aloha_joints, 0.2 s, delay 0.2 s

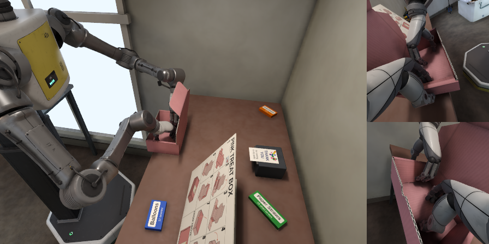R joints 29 30 -68 109 10 -61 60, 513 0 798, -4 13 -99, 90 44 2, 57, tips 13 15 133, 25 88 135, 6 89 134, -11 89 131. L joints 36 36 -46 98 71 -75 -37, 560 130 818, -8 14 -99, -2 99 14, 36, tips 15 -27 133, 25 -77 135, 7 -81 135, -11 -85 131. Torso joints 797. Base. Camera 553 -761 1551, 5 76 -65, 100 -8 -1
[0.624, 0.622, -0.803, 1.711, 1.237, -1.307, -0.640, 0.35, 0.015, -0.027, 0.133, 0.025, -0.077, 0.135, 0.007, -0.081, 0.135, -0.011, -0.085, 0.131, 0.509, 0.528, -1.193, 1.909, 0.175, -1.062, 1.039, 0.55, 0.013, 0.015, 0.133, 0.025, 0.088, 0.135, 0.006, 0.089, 0.134, -0.011, 0.089, 0.131, 0.797, 0.000, 0.000, 0.000]

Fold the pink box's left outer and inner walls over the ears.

[0.635, 0.617, -0.805, 1.684, 1.260, -1.306, -0.692, 0.15, 0.015, -0.036, 0.132, 0.024, -0.071, 0.134, 0.006, -0.075, 0.134, -0.011, -0.084, 0.131, 0.491, 0.525, -1.199, 1.879, 0.163, -1.024, 1.038, 0.57, 0.013, 0.014, 0.134, 0.025, 0.088, 0.135, 0.007, 0.089, 0.135, -0.011, 0.089, 0.131, 0.796, 0.000, 0.000, 0.000]
